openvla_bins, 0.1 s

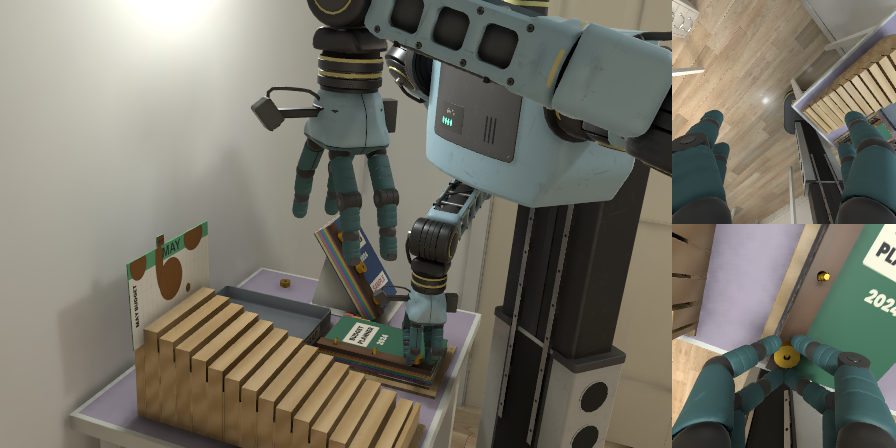R 147 234 1178, -7 94 33, -5 -34 94, 8, tips 19 -10 128, 19 15 130, -19 5 127, -19 -7 127. L 5 1 658, -5 94 33, -40 -33 86, 112, tips 19 66 131, 19 -66 131, -19 -66 131, -19 66 131. Base. Camera 663, 6 -94 -33

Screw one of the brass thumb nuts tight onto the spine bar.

128 129 128 128 134 130 0 128 128 128 128 128 128 128 128 128 128 128 128 128 128 128 128 128 128 255 128 128 128 128 128 128 128 128 128 128 128 128 128 128 128
